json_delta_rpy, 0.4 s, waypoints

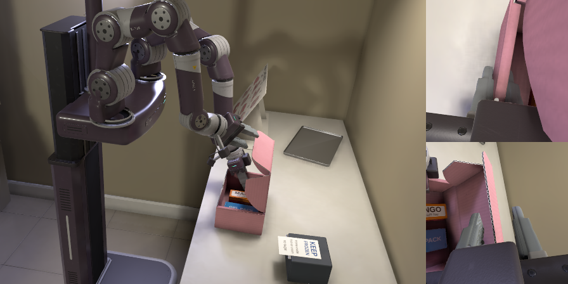R 462 -114 1083, 69 57 -46, 56 -2 83, 40. L 475 24 830, 46 -2 -89, -3 -100 0, 13. Base. Camera 477 -1278 1667, -9 88 -46, 99 15 8

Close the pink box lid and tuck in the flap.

{"right": {"position": {"x": 8.7, "y": 9.4, "z": 6.0}, "rotation": {"roll": 0.3, "pitch": 4.3, "yaw": 0.7}, "grip": 0.54}, "left": {"position": {"x": -2.0, "y": -0.3, "z": -4.0}, "rotation": {"roll": 0.0, "pitch": 0.0, "yaw": 0.4}, "grip": 0.28}, "base": {"forward": 0.1, "left": -0.1, "turn_left": 0.0}}
